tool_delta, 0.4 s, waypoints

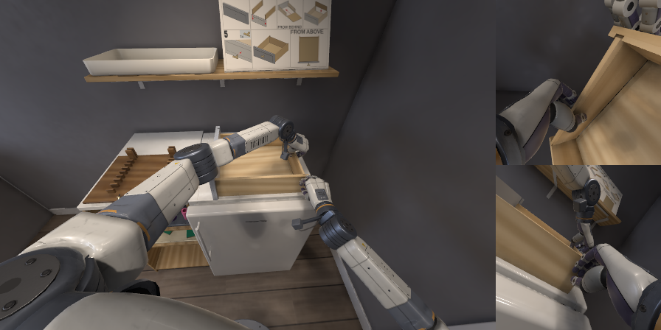R 216 511 424, -4 70 71, -4 -71 70, 5, tips 15 37 125, 21 58 126, 4 56 125, -13 58 122, -27 60 109. L 215 498 604, -3 90 44, -100 -5 3, 6, tips 16 -32 124, 22 -53 125, 6 -52 126, -12 -51 121, -27 -47 108. Base. Head 22 43. Camera 574, 0 68 73, 100 0 0

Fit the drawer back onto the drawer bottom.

R500500500500500500502t500500500i500500500m500505502r500500500l500500500 L501500502500500500502t500502500i500498500m500498500r500498500l500498500 B500500500
